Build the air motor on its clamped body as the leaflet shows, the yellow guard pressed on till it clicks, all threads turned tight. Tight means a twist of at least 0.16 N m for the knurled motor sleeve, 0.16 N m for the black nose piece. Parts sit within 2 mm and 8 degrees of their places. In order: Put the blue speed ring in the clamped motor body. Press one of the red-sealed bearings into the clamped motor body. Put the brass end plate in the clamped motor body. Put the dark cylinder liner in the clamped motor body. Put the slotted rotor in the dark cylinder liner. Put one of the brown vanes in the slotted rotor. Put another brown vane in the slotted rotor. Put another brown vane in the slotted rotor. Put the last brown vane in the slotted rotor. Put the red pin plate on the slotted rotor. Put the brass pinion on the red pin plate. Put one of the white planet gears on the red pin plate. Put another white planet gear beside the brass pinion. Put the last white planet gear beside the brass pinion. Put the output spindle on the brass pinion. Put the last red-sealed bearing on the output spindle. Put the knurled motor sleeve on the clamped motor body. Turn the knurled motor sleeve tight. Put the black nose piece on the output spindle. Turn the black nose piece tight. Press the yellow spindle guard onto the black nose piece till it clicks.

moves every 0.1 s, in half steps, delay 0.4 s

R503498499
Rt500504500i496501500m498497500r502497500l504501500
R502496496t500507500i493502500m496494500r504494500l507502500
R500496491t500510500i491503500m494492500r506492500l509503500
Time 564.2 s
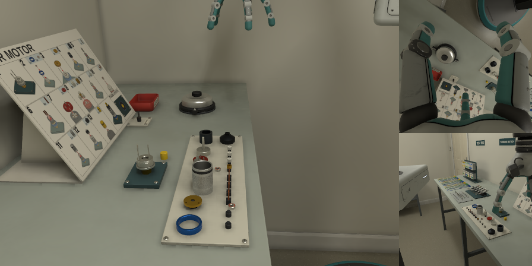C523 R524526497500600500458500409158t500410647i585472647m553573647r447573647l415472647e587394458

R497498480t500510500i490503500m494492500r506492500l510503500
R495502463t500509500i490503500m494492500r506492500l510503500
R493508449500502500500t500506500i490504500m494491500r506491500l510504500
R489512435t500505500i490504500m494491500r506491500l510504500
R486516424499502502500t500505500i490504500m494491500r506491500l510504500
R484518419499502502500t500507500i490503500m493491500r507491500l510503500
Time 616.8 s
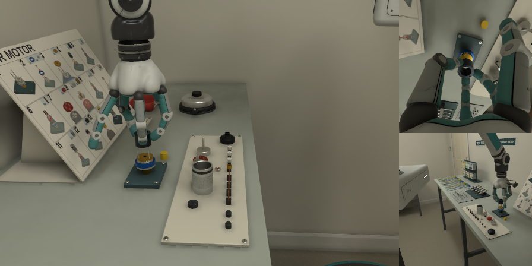C523 R468569402499600499574501433029t500479646i590471645m513519646r487518646l409470645e541436420

R504530502
R502524501
hold
R504502502
hold
hold
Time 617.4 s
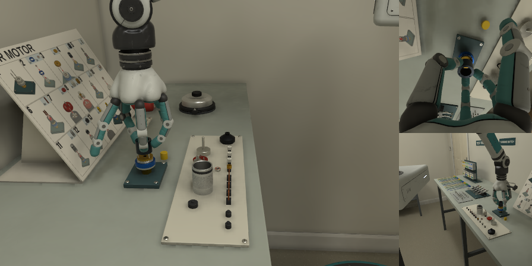C523 R469574402499600499574500433029t500479646i590471645m513519646r487518646l409470645e540439419

Rt500506497i499500500m497496498r504495497l501500500
Rt500502499m499499499r501498499
Rt500499500i501500500m500501500r499500500l499500500
Ri501500500l499500500
Rt500499500m501501500r500501500
Rt500499500r500501500
Rt500497500m502502500r498503500
hold
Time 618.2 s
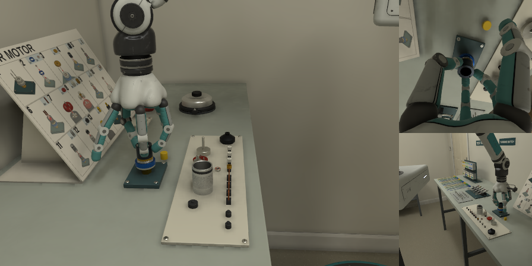C523 R469576402499600499574501433031t500478646i590471645m514520646r486519646l409470644e539440419

Ri501500499m501501500l499500499
Rt500498500i511496493l489496493
R503494499t500498500i513496492m501500500l487496492
R503482499i515495490l486495491
R502466501i512496491m501501501l488496491
R502460501501500498500i510497492l491497493
R504462502502500496500
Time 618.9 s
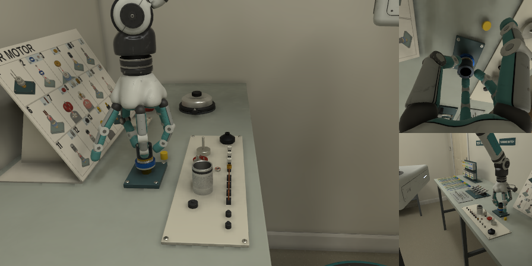C523 R469576403499600499574501433038t500474646i592470644m515522646r484523647l407470643e539440419

R504478502i504499497l497499497
R502490501i502499498l497499497
hold
hold
R504496500500504500500t500501500m498498500r501498500
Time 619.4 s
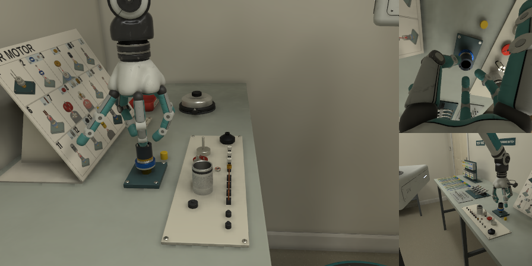C523 R469569402500600500574500433040t500472646i611464631m517523647r484523647l390464632e541436420

R507494499500514500500t500505500m496495500r503496500
R513494500500538500500t500508500m495493500r505493500
R520496501500564500500t500511500m494491500r506491500
R525496500500584500500t500505500m496495500r503495500
R529498497499596502500t500505500m496495499r503495499
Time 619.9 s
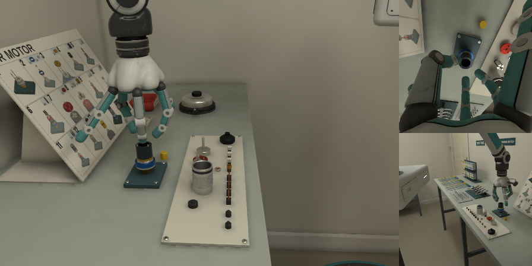C523 R469568402500600500573500432039t500473646i613463629m516523647r484523647l389464631e541435420

R529498497499600502500t500503498i499500501m497496498r502497498l499500499
R528498499500602500500t500501500i500500501m499498500r501499500l498499498
R528498499500604500500t500502499m499498499r501499499
R529500497500604500500t500509496i497501503m495493496r505493496l500500499
R530500498500604500500t500501500i500501500m500500501r501499500l499500499
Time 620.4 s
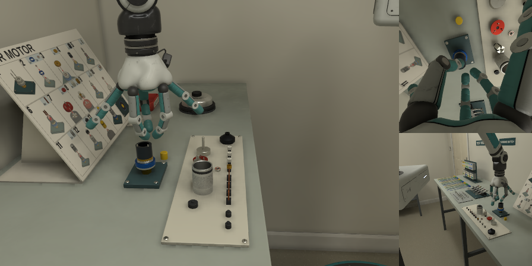C523 R473567402500600500521500402019t500483647i613463629m510514647r489514647l389464631e543432419

R530500498500602500500t500502499i500500499m498497499r502498499
R528500499498602499500t500496503i502499498m502503502r499503502
R528502499498604499500i504498496l496499496
R530502500500604500500i504499496
R529502497500604500500i502500498r500500501
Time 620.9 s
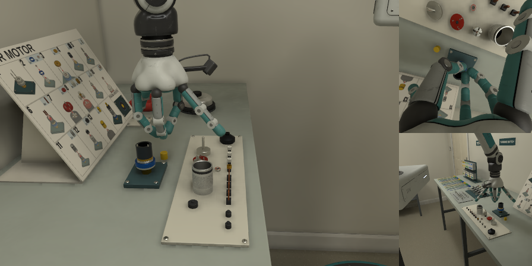C523 R480568401500600500433500426006t500490644i611464631m507508645r492509644l390464632e546428418

R529502497500604500500i501500499
R530504498500602500500m500501500
R528506499500602500500i503499497
R528506499500602500500
R526506498500594500500
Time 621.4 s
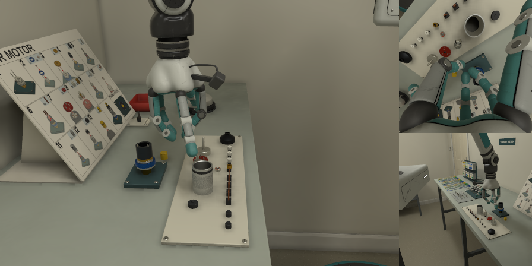C523 R487569400500600500401500512012t500486647i612464630m508511647r492512646l389464631e548425418

R523506499500574500500
R516506500500552500500
R511506501500530500500
R506506501500514500500
hold
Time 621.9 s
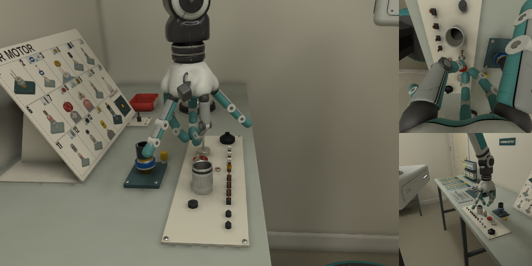C523 R494571400500600500450500587013t500486647i612464630m508512647r492511647l389464631e549424417

R502498501499502502500
hold
hold
R502516501500502500500
R502532501500504500500
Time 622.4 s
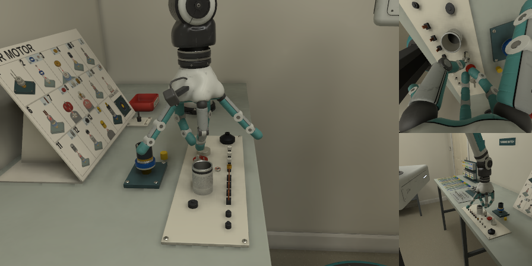C523 R496573400501600500475500597013t500486647i612464630m508512647r492511647l389464631e549424416

R502534501500504500500
R502524501
R504514502
hold
hold
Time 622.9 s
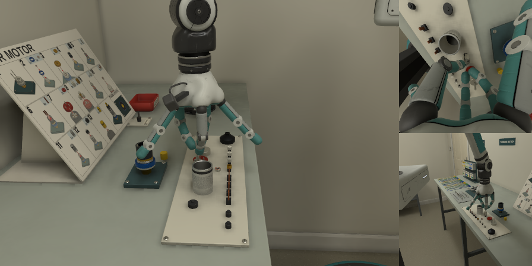C523 R496576400500600500477500597013t500486647i612464630m508512647r492511647l389464631e548427416

hold
Rt500504500i501499499m498497500r502497500l498499498
Rt500505500m497496500r503496500
Rt500505500m497496500r503495500
Rt500505500i501500499m496495500r504495500
Rt500505499m495494501r505494501
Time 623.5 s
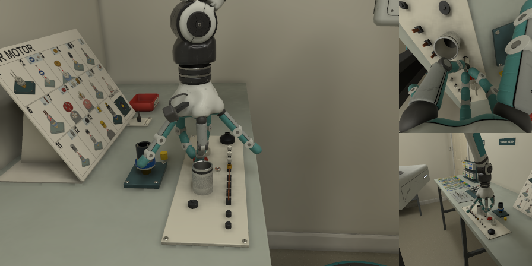C523 R496580400500600500478500598013t500486647i612464630m508512647r492511647l389464631e546429415

Rt500503498m497497499r504495500
Rt500507495i499500501m496495494r504494494l501500500
Rt500511492i496501503m494492491r506492491l504501503
Rt500513492i494502505m494491492l506502505
Rt500511493i493502505m493491493r507491492l505502504
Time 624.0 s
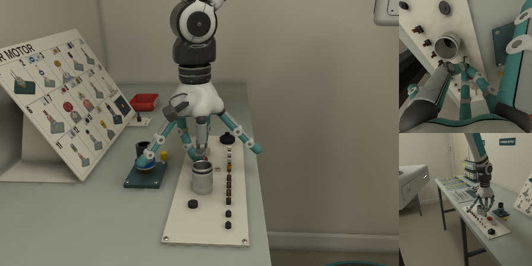C523 R496580400500600500478500597003t500491648i612464630m506508649r494507649l389464631e546429415

R502496501t500510494i494502505l503501503
Ri494502504m493490493l502501501
R503490499i494502504l501500500
R503478499i494502504l502501501
R499464502i493502504l505502503
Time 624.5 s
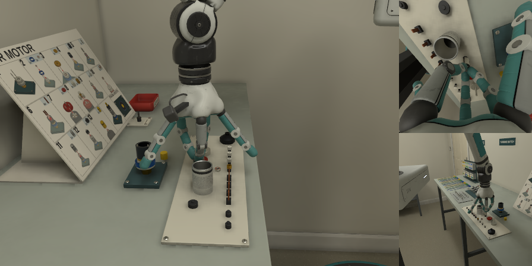C523 R496580400500600500478500597003t500493646i606466635m506509648r494508648l398467638e546429415

R492454502i494502504l506502504
R472448505
R442442507500498500500i497501502m494491494r506492494l504501502
R422442510i499501500l502500501
R413444510500498500500
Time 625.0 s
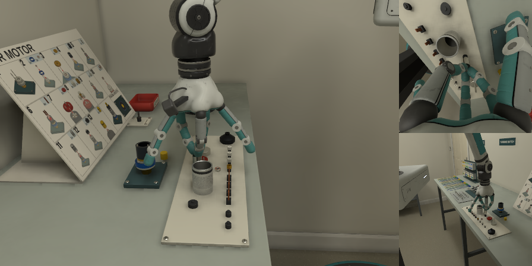C523 R496576400500600500478500597001t500493646i597468641m506508647r495507647l402468640e548426416

R420456509500496500500l501500500
R437472507i498501501
R459492505
R479508505i497501501l502501501
R494514503
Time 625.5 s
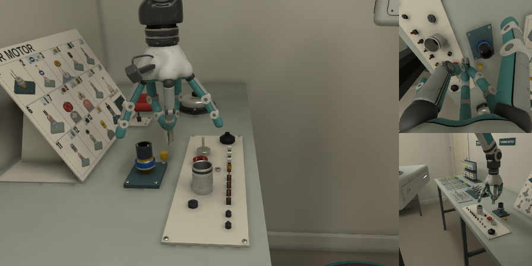C523 R480562401500600500476500597001t500493646i592470644m506508647r495507647l407469644e548425419

hold
hold
R503496499
hold
R503500499506504501500
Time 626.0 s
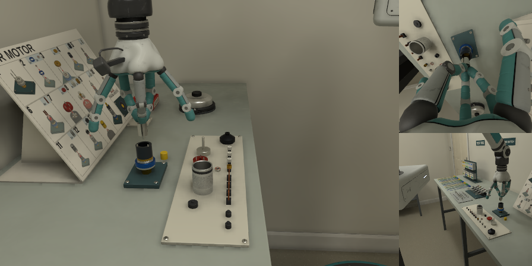C523 R469561403500600500475500597001t500493646i589471645m506508647r495507647l409470645e544430420

R504500497516514504500
R502508496518514505500
R502520496512508504500
R502524501504502502500
R503512504
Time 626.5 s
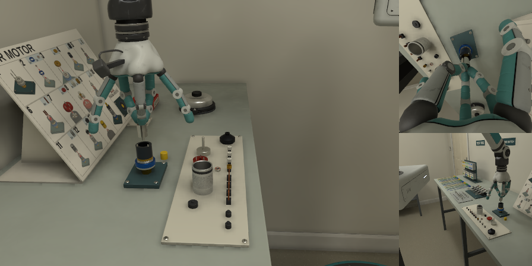C523 R469561403500600502476498597001t500493646i589472645m506508647r495507647l410471645e544431420

Rt500510494r505493495l501500500
hold
hold
R503500499498502499500
R503502499498504499500
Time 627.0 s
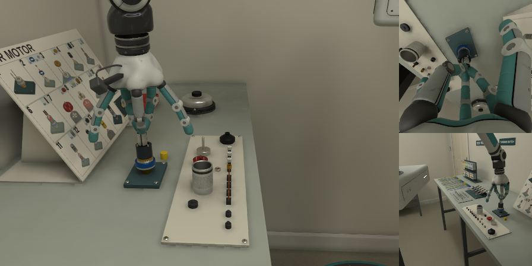C523 R469565402498599510483489598001t500493646i589472645m506508647r495507647l410471645e543434416

R504506502
R504512502
R504516502
R503518499
R502516501
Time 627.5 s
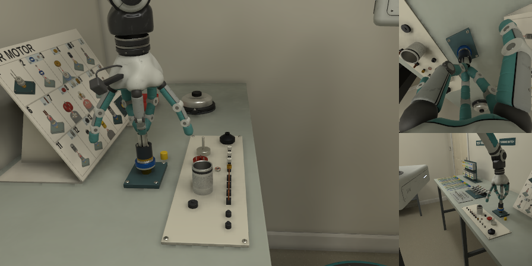C523 R469566402498600510484490598001t500493646i589472645m506508647r495507647l411471645e543434417

R502512501
R502506501
hold
hold
hold
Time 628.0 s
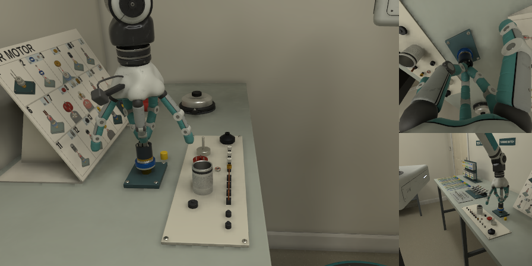C523 R469571402499600510485490598001t500493646i589472645m506508647r495507647l411471645e541437416

Rt500505497m497495497r502496498
Rt500499500m500499500r500499500
Rm500501500r500501500
Rm501501500r500501500
Rt500500499r500501499
Rt500499499i502499499m501501499r499501499l498500499
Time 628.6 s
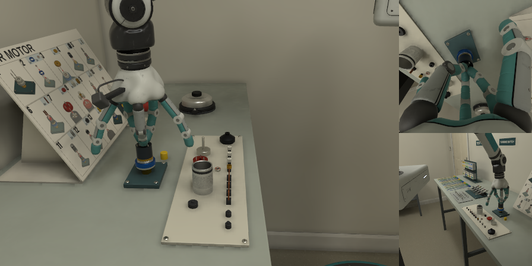C523 R469572402498600510485490598002t500492646i589472645m506508647r495507647l411471645e541438416

Rt500495499i503499499m502504499r497504499l497499499
Rt500494501i513496493m502503500r497504500l488496493
Rt500496501i516495490m501502500l484495490
Ri515495490l485495490
R504492502i511496491l487496491
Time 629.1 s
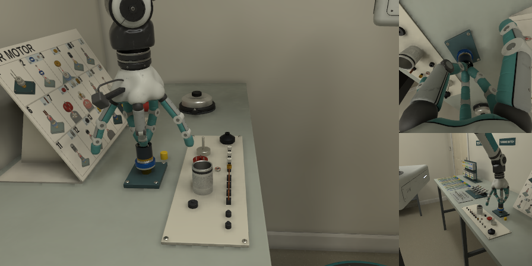C523 R469572402498600510485490598006t500490645i590471645m508510647r494509647l410471645e541438416

R504480502497500501500i508497494
R502470501491500500500i505498495l495498496
R501470503486500497500i503499497
R503478504486500497500
Rl499500499
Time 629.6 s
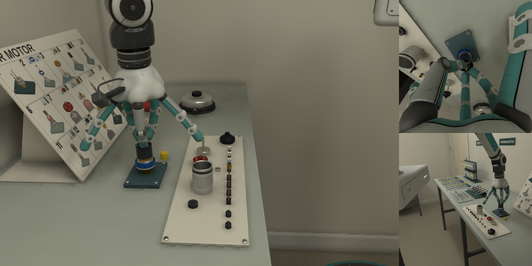C523 R469571402498600509485490598014t500485646i608465633m509512647r491512647l391465633e541438416

Rl499500499
R503498499498500499500
hold
hold
hold
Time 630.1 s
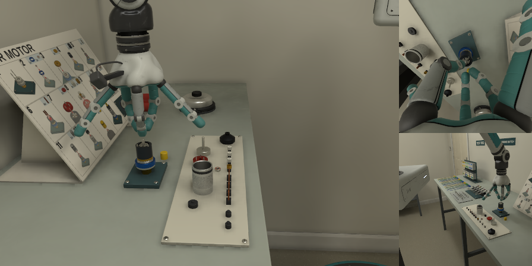C523 R469566402500600501485499599014t500485646i612464629m509512647r491512647l388463630e542434419

Rt500485499i499500500m498498500r494508500l496499496
Rt500480502l508503507
Rt500464507r487518507l510504508
Rt500465504r487518506l519506514
Rt500464501r487518505l520506512
Rt500464495r486519502l521506511
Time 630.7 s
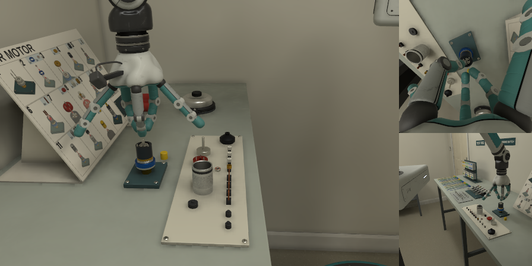C523 R469566402500600500485500599016t500483646i612464629m509512647r490513647l389464631e542434420

Rt500464491r486519501l521507509
Rt500465487r486519499l522507507
Rt500470485r486519497l522507506
Rt500478487r486519495l523507504
Rt500485489r486519493l523508502
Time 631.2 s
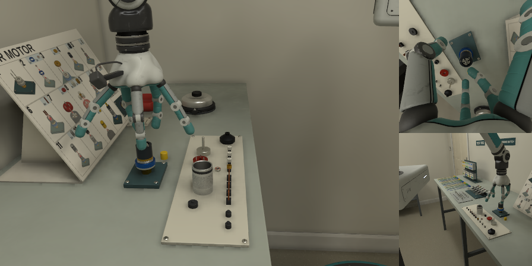C523 R469566402500600500485500599064t500435651i610464630m507510647r475535653l409470645e542434420

Rt500489492r487518492l523508500
Rt500492493r488516491l522508498
R507494499t500494495r490514491l522507497
R514490494500496500500r492511491l522507495
R530492482500492500500t500498498r493510491l520506494
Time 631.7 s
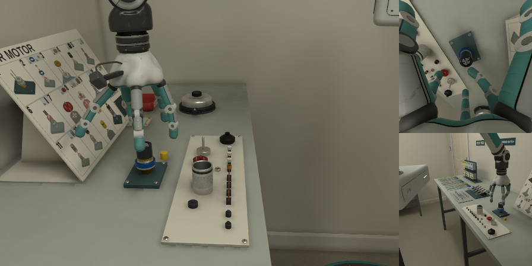C523 R469566402500600500485500599124t500385631i610464630m507510647r451567650l444482655e542434420

R544498474500488500500r493510491l518506494
R556504467500486500500r494508492
R561504462500484500500
R563506463500482500500
R563508463500482500500
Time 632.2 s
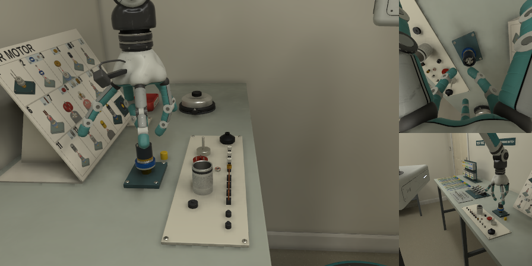C523 R472565400500600500482500598146t500376624i610464630m507510647r437587637l477493651e544432419

R563510463500484500500
R561512462500484500500
R561514462500484500500
R564518462500482500500
R560520464498484499500
